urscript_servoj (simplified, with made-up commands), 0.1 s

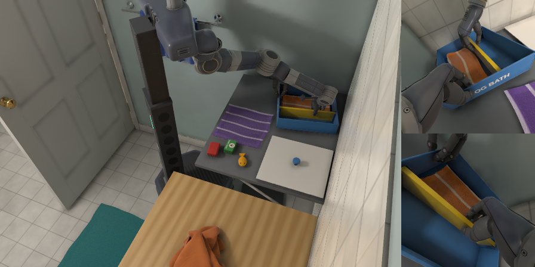R joints 5 68 97 33 -47 -79 -115, 605 -308 52, 2 -3 -100, 44 90 -2, 7, tips 15 34 124, 21 57 126, 4 56 125, -13 54 122, -28 53 109. L joints -39 29 12 68 14 -60 -7, 501 -137 70, -14 -25 -96, -82 57 -3, 0, tips 16 -40 125, 21 -54 125, 4 -53 125, -13 -52 122, -28 -52 109. Torso joints 702. Base. Camera -291 -1295 1275, 19 65 -73, 93 -35 -7
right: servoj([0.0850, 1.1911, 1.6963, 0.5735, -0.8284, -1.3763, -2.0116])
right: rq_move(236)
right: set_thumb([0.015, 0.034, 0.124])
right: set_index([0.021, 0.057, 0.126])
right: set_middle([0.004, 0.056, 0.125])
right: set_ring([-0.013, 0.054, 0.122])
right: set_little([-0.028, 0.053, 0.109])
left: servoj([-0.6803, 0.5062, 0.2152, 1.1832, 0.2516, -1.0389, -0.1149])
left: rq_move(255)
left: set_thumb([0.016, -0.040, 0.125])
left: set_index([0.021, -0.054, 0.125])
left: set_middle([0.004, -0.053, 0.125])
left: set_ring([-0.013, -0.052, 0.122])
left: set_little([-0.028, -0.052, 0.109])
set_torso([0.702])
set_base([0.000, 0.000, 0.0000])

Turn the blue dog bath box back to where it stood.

right: servoj([0.0554, 1.1885, 1.7109, 0.6315, -0.8000, -1.3299, -1.9791])
right: rq_move(255)
right: set_thumb([0.017, 0.051, 0.118])
right: set_index([0.020, 0.046, 0.122])
right: set_middle([0.004, 0.053, 0.124])
right: set_ring([-0.012, 0.051, 0.121])
right: set_little([-0.027, 0.052, 0.109])
left: servoj([-0.6144, 0.5681, 0.2141, 1.0779, 0.3441, -1.0388, -0.2852])
left: set_thumb([0.016, -0.057, 0.117])
left: set_index([0.020, -0.047, 0.122])
left: set_middle([0.004, -0.049, 0.123])
left: set_ring([-0.012, -0.046, 0.119])
left: set_little([-0.028, -0.050, 0.109])
